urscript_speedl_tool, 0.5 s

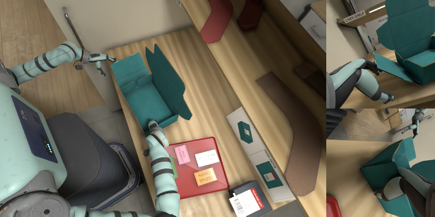R -4 891 278, 35 93 14, -48 4 88, 6, tips 12 32 104, 17 50 104, 4 51 104. L -245 812 558, 40 87 -27, -80 19 -57, 60, tips 12 -3 104, 18 -75 105, 3 -75 105. Base. Camera 912, 2 92 40, 100 -2 0

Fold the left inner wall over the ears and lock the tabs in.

speedl(in_tool([0.000, -0.001, 0.000, 0.00, 0.00, 0.00]), a=5) # right
rq_move(254) # right
set_thumb([0.000, 0.000, 0.000]) # right
set_index([0.000, 0.000, 0.000]) # right
set_middle([0.000, 0.000, 0.000]) # right
speedl(in_tool([0.141, -0.002, 0.029, 0.02, -0.04, 0.01]), a=5) # left
rq_move(64) # left
set_thumb([0.000, 0.000, 0.000]) # left
set_index([0.000, 0.000, 0.000]) # left
set_middle([0.000, 0.000, 0.000]) # left
set_base([0.000, 0.000, 0.000])
